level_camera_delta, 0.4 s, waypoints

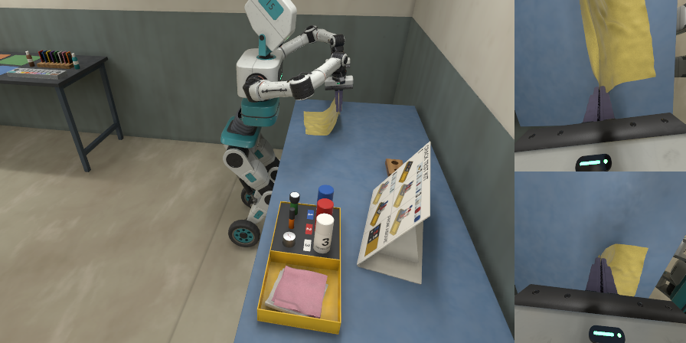R 397 740 1616, 13 99 10, -98 11 17, 2. L 441 739 1869, 10 99 -14, -98 12 17, 2. Base. Camera 888, -1 57 82, 100 1 0

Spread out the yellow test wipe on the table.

R524523496499500498498 L523524496500500498498 B500500500
